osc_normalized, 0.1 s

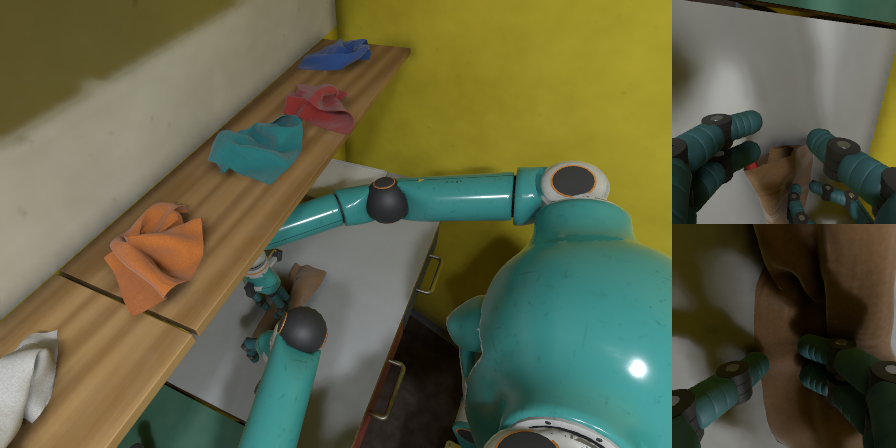R 591 1 841, -7 1 -100, -100 0 7, 19, tips 0 -19 146, 12 17 147, -12 18 147. L 496 154 921, 48 0 -87, 87 0 48, 30, tips 0 24 145, 12 -22 146, -12 -23 146. Base. Camera 173 393 1659, 34 -61 -71, -91 -42 -7

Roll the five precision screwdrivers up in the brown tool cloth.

[0.000, 0.000, 0.000, 0.000, 0.000, 0.000, 0.70, 0.000, 0.000, 0.000, 0.000, 0.000, 0.000, 0.000, 0.000, 0.000, 0.000, 0.000, 0.000, 0.000, 0.000, 0.000, 0.52, 0.000, 0.000, 0.000, 0.000, 0.000, 0.000, 0.000, 0.000, 0.000, 0.000, 0.000, 0.000]
